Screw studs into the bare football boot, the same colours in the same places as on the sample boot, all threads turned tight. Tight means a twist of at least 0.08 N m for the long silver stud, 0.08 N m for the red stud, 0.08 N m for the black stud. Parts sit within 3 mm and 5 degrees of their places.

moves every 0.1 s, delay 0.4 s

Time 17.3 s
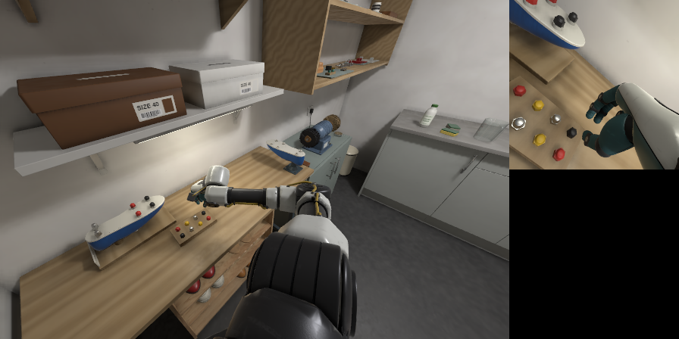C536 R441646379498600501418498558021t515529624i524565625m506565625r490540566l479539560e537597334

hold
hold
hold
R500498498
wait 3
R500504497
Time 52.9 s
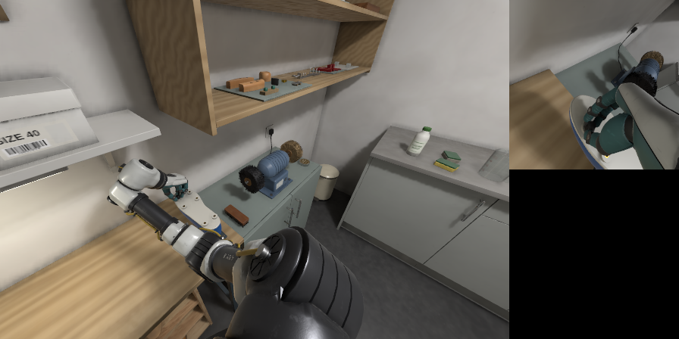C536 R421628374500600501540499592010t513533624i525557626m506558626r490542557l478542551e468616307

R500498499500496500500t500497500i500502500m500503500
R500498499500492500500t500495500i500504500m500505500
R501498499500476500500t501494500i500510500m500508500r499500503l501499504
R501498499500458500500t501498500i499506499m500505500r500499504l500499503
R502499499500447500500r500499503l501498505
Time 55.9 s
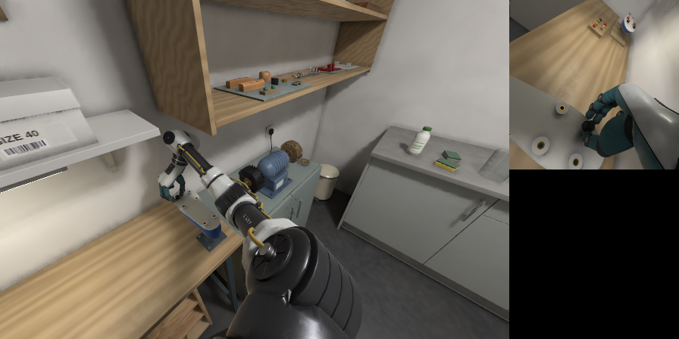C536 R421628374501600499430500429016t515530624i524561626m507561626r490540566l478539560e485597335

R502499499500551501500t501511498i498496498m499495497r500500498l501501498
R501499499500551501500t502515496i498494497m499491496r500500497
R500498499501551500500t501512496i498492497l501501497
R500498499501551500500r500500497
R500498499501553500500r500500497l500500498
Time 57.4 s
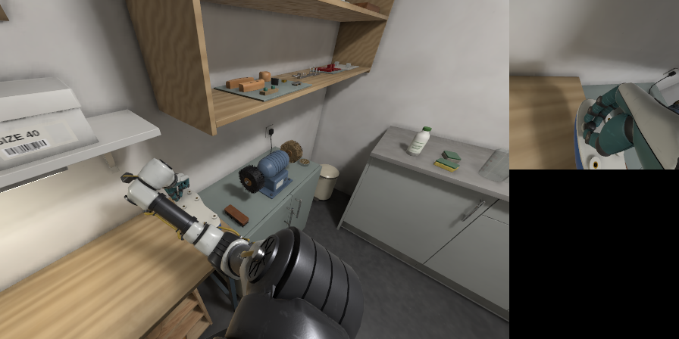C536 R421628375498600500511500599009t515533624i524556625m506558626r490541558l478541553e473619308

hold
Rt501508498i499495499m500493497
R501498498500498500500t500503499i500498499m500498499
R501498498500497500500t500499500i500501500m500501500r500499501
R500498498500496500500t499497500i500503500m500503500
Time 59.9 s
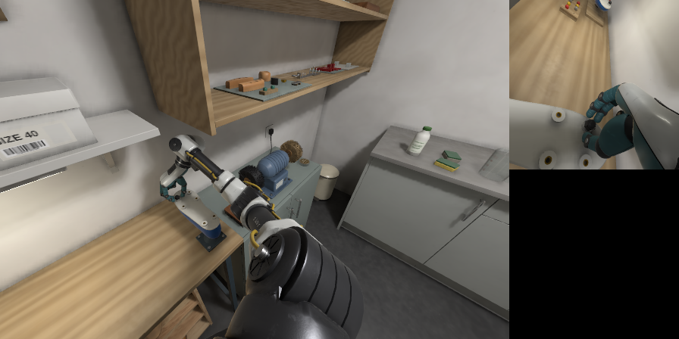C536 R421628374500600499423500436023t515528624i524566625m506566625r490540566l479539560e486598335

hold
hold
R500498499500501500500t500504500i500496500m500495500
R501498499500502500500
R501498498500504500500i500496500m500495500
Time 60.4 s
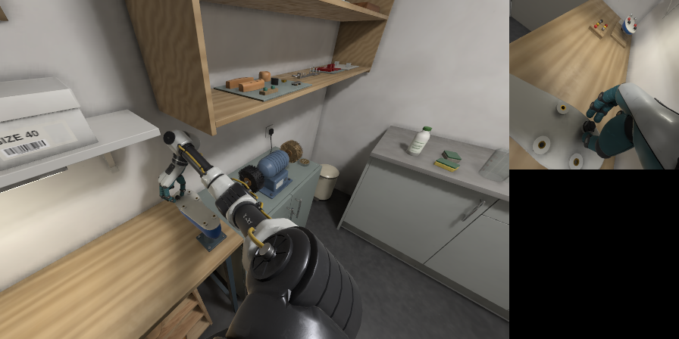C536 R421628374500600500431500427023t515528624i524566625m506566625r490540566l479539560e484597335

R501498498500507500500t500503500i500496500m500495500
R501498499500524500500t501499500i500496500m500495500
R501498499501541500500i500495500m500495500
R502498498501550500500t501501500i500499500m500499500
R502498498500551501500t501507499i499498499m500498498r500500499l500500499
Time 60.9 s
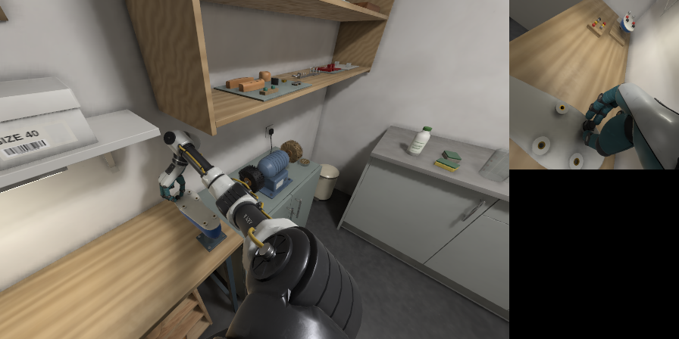C536 R421628374500600499428500430015t514531624i524561625m506560625r490540566l479539560e486598335

R501499498500550501500t501513497i499496498m500495497r500500497l501500497
R500499498500551501500t501514496i499494498m500492496
R499498498501552500500i499494498r500500497l501501497
R499498499501554500500i499494498m499490496r500500497l501500497
R500498499501556500500t502513496r500500497l500500498
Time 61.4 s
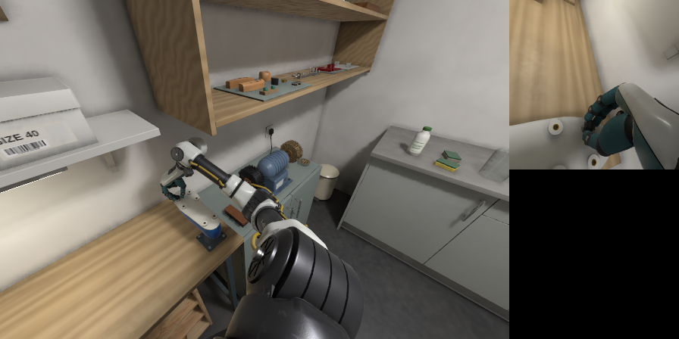C536 R421628374500600499400500496012t515533624i524559625m506559626r490540566l479539559e508606334

R500498499501556500500r500500497l500500498
R500498499500556499500r500500497l500500498
R500498499500556499500
R500498499500557499500r500501498l500501498
R500498498501556499500
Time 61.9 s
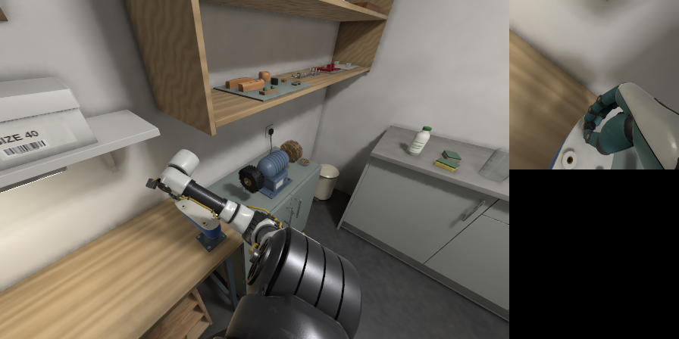C536 R421628374499600500438500578010t515533624i524557625m506559626r491540561l479539555e495620319

R500498498501544498500
R500498498501523498500r499501499l500501499
R501498498500507499500
hold
Rt503509497i499498499m500493497r500501499l500501499
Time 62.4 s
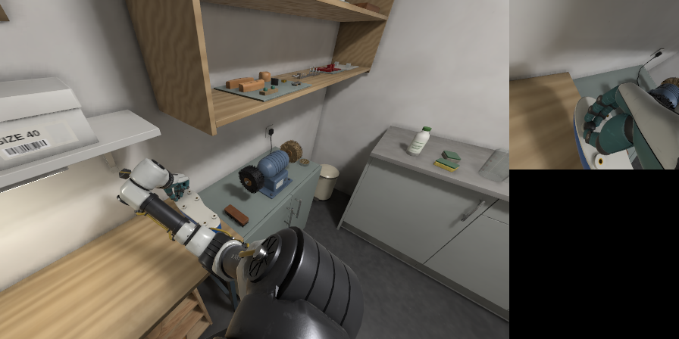C536 R421628375499600500529500596010t514533624i524557625m506559626r491541558l479540552e469617307

Rt502507498m500495498l500501500
R500498498500499500500t500502500i500499500m500498500l500500501
R500498499500498500500t499499500i500501500m500501500r500499501l500499501
R500498499500497500500t499497500i500502500m500503500l500499500
R500498498500493500500t499495500i500505500m500505500
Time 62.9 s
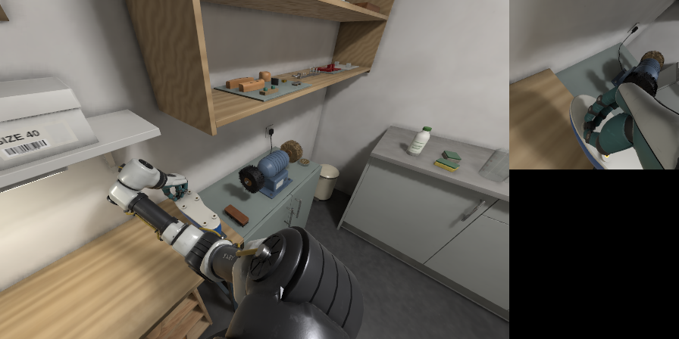C536 R421628374500600500540500592010t515533624i524558625m506559626r490542556l478542551e468616307

R501498498500475500500t500495500i500506500m500507499r500499502l500500501
R501499499500457500500t500498500m500504499r500499506l501499506
R502498499500447500500t501500500
R501498499500444501500l501499502
R501497499500444501500r500500502l500500502
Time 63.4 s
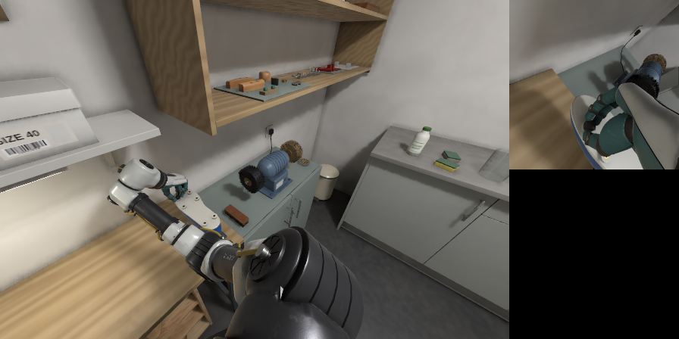C536 R421628374500600500532500595019t514529624i524561625m506563626r490541557l478541551e471618307

R500498499500444500500r500500502
R500497498499444500500r500500502l500500502
R500498497499445501500r500500502l500500502
R500497498499447501500
R500498499499449501500
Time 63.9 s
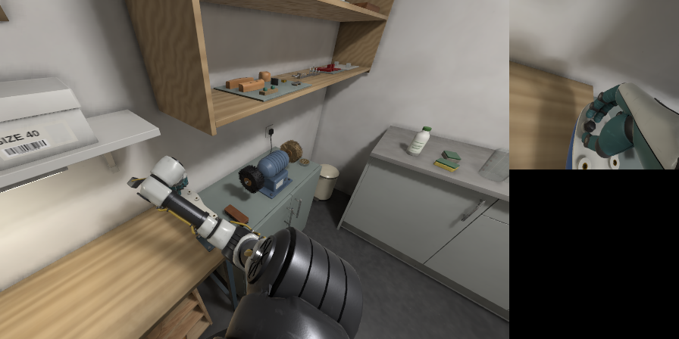C536 R421628375500600500443500582023t515528624i524565625m506566625r490540564l478540557e497619321

R499497500499449501500
R500497500499449501500
R500497499499449501500
R500498499499448500500l501499500
R499498498500458500500
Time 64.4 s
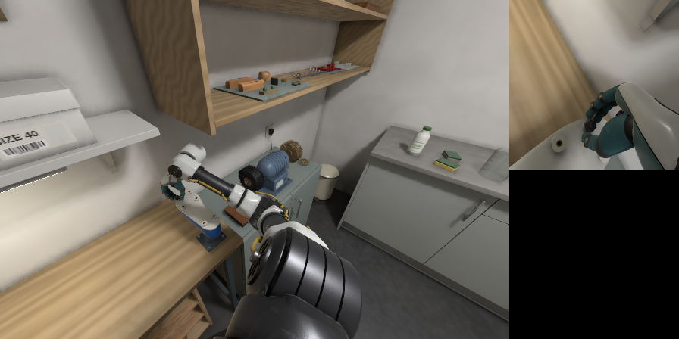C536 R421628374501600500400501502023t515528624i524565625m506566625r490540566l478540559e506605334

R499497497500478500500
R501498498500493500500
R503498498
R502498498
Rt500505500i500496500m500495500
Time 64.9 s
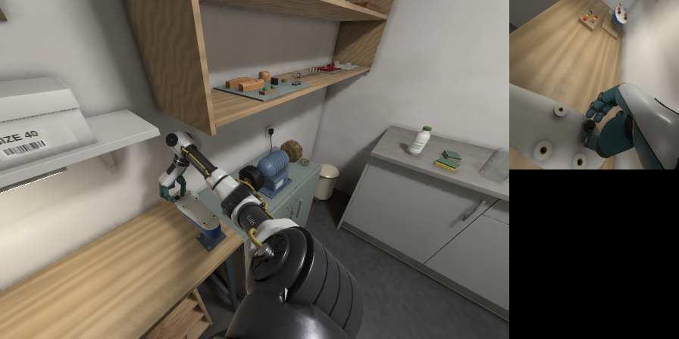C537 R421628374500600500430500429023t515528624i524565625m506566625r490540566l479539560e485597335

R500498499500502500500
R501498498500503500500t500505500i500496500m500495500
R501498498500504500500t500505500i500496500m500495500
R501498498501507500500t500499500i500496500m500495500
R501498499501523500500i500495500m500495500
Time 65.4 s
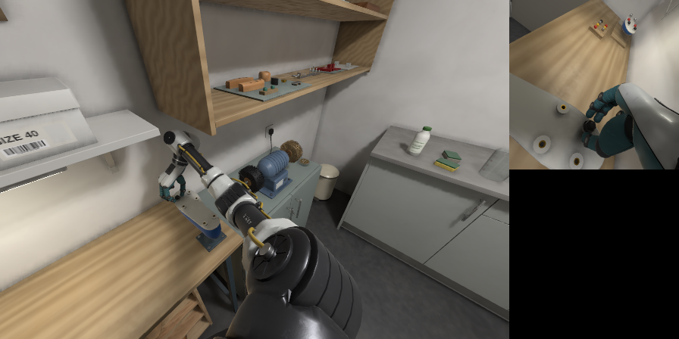C536 R421628374500600499431499427018t515530624i524563625m506563625r490540566l479539559e484597335

R502498499500541500500t500504499i499499500m500499499
R502498499500550500500t501511497i499498499m500498498r500501499l500501499
R502498498500551500500t502516496i499496498m500495497r500500497l500500497
R500498498500550501500t503516495i499493497m500492496
R499498498501551501500t503514496m499490496r500500497l501500497
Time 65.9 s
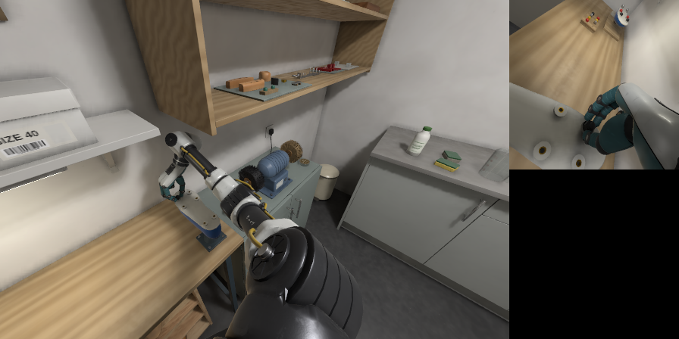C536 R421628374500600500416500445013t515531625i524558626m506558626r490540566l479539559e496601336

R499498498501552500500r500500497
R499498498501554500500t504514496r500500497l501501498
R499498498500555500500m500492496r500500497l500500498
R499498499500557500500
R500498499501556499500t504515495i498494498r500501497l500500498
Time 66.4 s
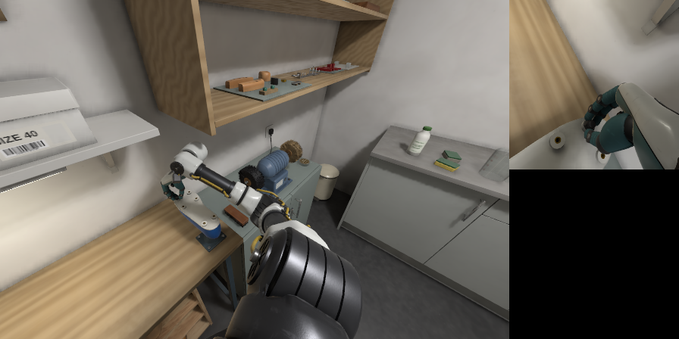C536 R421628374500600500405500531010t513534624i524559625m506559626r490540562l479539556e508611330

R500498498501556499500
R499498498500556499500
R499498499500556499500r499501499l500501499
R500498499501545499500
R500497498501524499500
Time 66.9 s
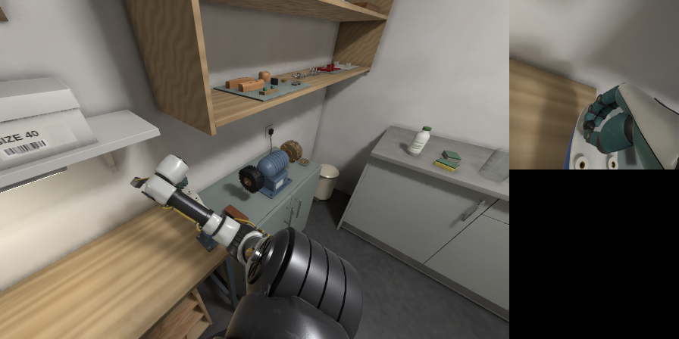C536 R421628374499600500471500596010t514534624i524559625m506558625r491540558l479540553e483622312

R500497499t505515495r500501499l500501499
hold
hold
Rt503511497i499495499m500494498r500501499
R500498499500498500500t500504499i500498499m500498499r499500500
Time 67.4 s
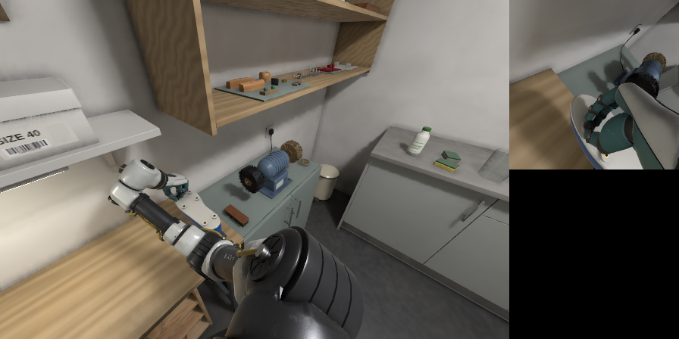C536 R421628374500600500539500592010t514534624i524559625m506559625r490541557l478541552e468617307

R500498499500497500500t499499500i500501500m500501500r500499500
R500498499500493500500t500497500i500503500m500504500
R500498499500476500500t500495500i500505500m500506500
R501498499500457500500t501495500i500505500m500507500r500499502l500499504
R502498499500446500500t501497500i500503500m500504500r500499506l500499503
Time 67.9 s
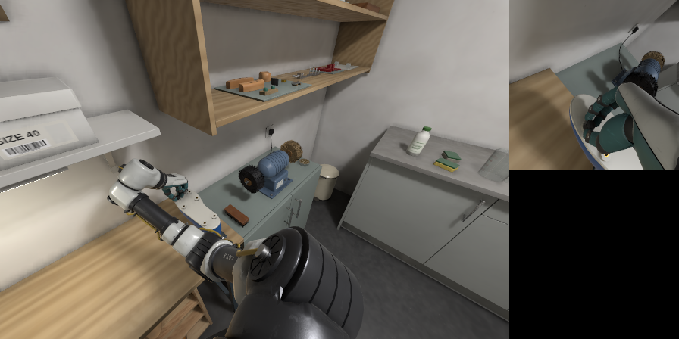C536 R421628374500600500538500592011t515533625i524559625m506558625r490542556l478541551e468617307

R502497499500444500500r500499505l501498506
R501498498500444500500t500501500l500500503
R500498498500444501500r500500502l500500503
R499498498499444501500r500500502l500500502
R500497498499444501500r500500502
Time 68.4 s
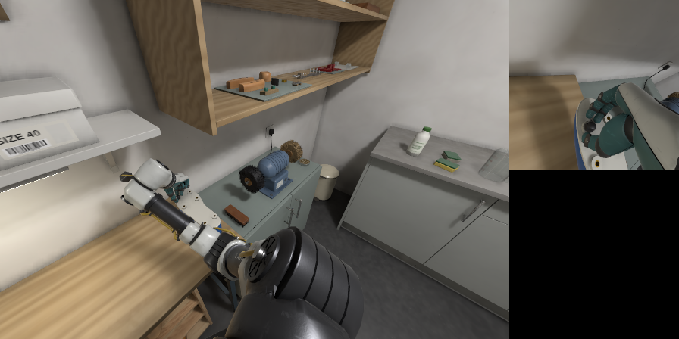C536 R421628375500600500479500598023t515527625i524565625m506566625r490540560l478540554e487621314

R500498498499446501500r500500502
R500498499499448501500r500500502l501500501
R500497499499450501500r500500502
R500497499499450500500
R500498500500449500500
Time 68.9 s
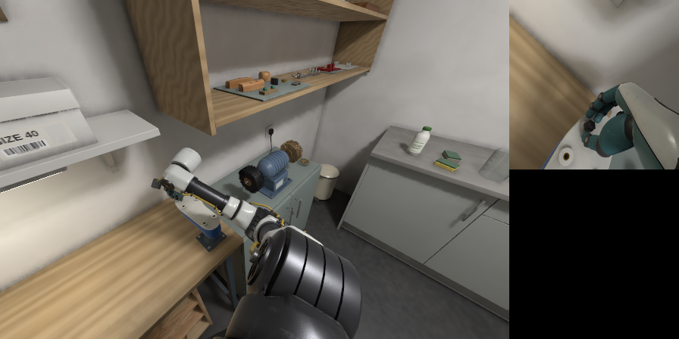C536 R421628374501600500407501536022t515528625i524565625m506566625r490540564l478540558e509609332

R499498500500448500500
R499498498499458501500
R500497497499478500500
hold
hold
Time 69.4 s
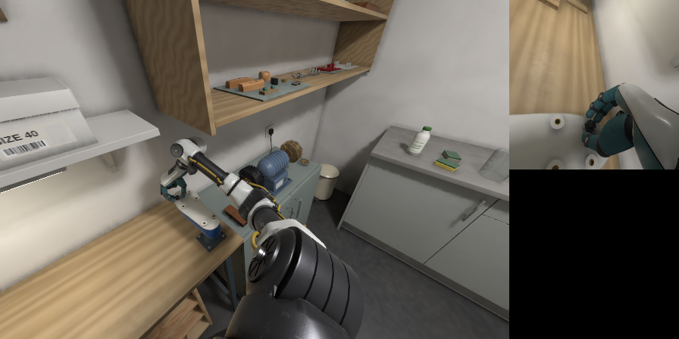C536 R421628374501600500413500450022t515528625i524565625m506565625r490540566l479540559e491600335

R502498498501500500500
hold
R500499498500500500500
Rt500506500i500495500m500495500
R500498498500501500500
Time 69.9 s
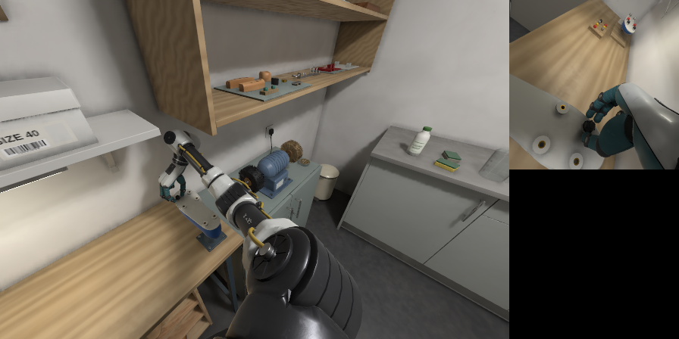C536 R421628374500600499431500428022t515528625i524565625m506565625r490540566l479540559e485597335

R500497498500502500500t500506500i500495500m500495500
R500497499500504500500t500500499i500495500m500495500
R500498499500507500500t500500499i500495500m500495500
R501499499501524500500t500503500i500498500m500499500
R502499499501541500500t500510498i499498499m500498498
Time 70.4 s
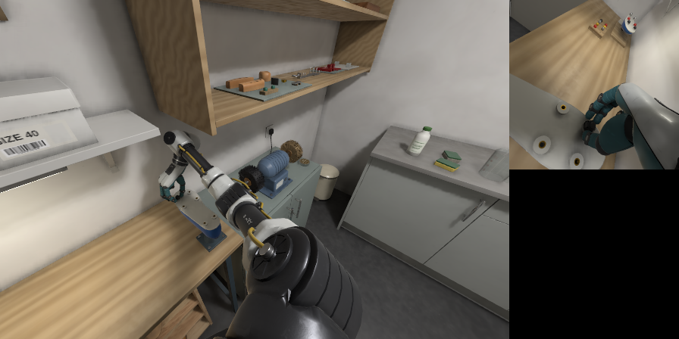C536 R421628374500600499431500428015t515532625i524561625m506561625r490540566l479540559e485597335

R502498499500550501500t501515496i499497498m500497497r500500497l500500498
R501498498500551501500t502517494i498494497m500493496
R500498498500551501500t502515495i498493497r500500497l500500497
R499498498501550500500t502513496m499492497r500500497
R499498498500551500500r500500497l501501498
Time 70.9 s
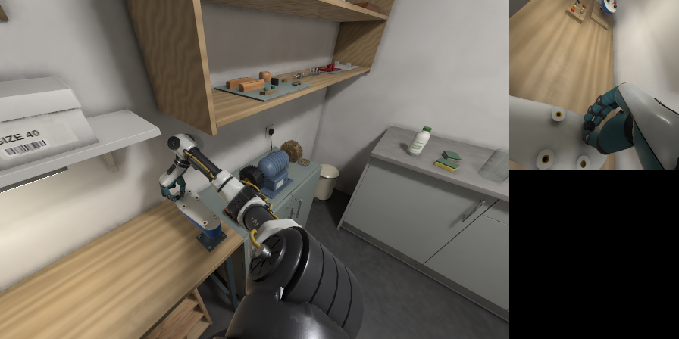C536 R421628374501600500408501461011t514533625i524558626m506560626r490540566l479540559e501603336

R499498499500554500500r500500497l501501498
R499498499500555500500
R499498499501556500500r500501497l500500498
R500498499501556499500
R500498499500556499500t503515495l500500498
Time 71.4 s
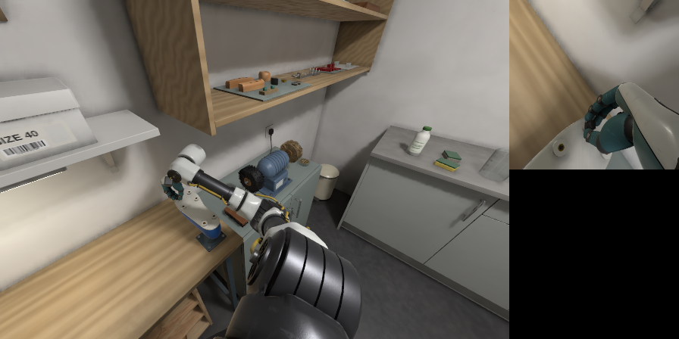C536 R421628374500600499413500549010t514534624i524558625m505559625r490540561l479540555e505614327

R500498499500555499500
R500498499500556499500r499501499l500501498
R500497499500544498500
R500497498500524498500
Rr500501499
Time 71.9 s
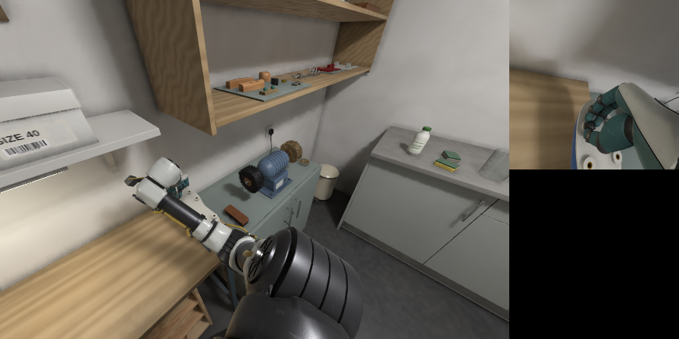C536 R421628375498600500491500600010t515534624i523558625m505558625r491541558l479541553e478621310

hold
Rt502510497i499495499m501495498r500502499
Rt502508498i499497499m501497498r500501500
R501498499500499500500t500503499i500499499m500499499r500499500
R500498499500497500500t500499500i500501500m499501500
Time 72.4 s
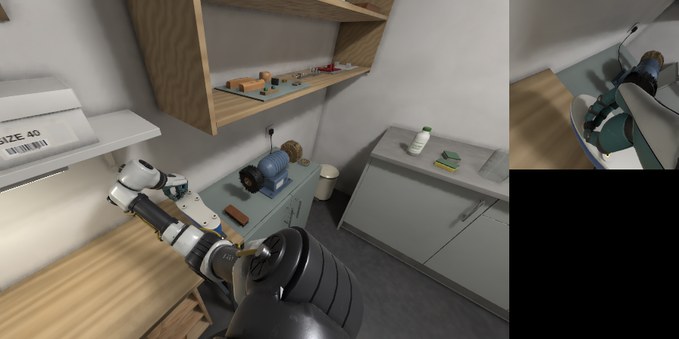C536 R421628374500600501540499592009t514534624i523558625m505559625r490542556l478542551e468616307

R500498499500496500500t500497500i500503500m499503500
R501498499500493500500t500495500i500505500m499505500
R501498499500476500500i500506500m500505500r500499502l500499504
R501499498499457500500i500504500m501503500r500499506l500499503
R501498498500447500500r500499505l501498506
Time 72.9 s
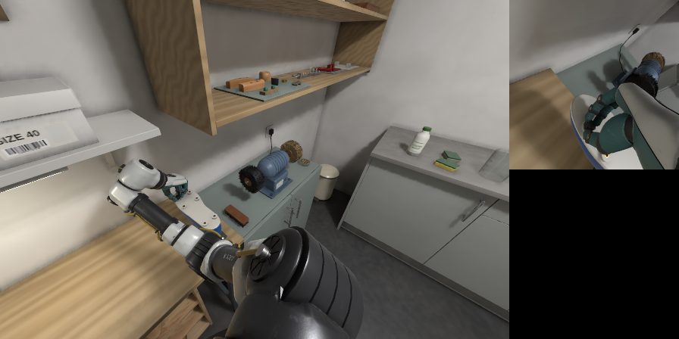C536 R421628374500600501537499593014t514532625i524560625m505561625r490541556l478542551e468617307

R501498499500445501500l500500503
R501498499500444501500t501500500r500501504l500500503
R500498498500444500500l500500502
R500498497499443500500
R500498497499444501500r500500502
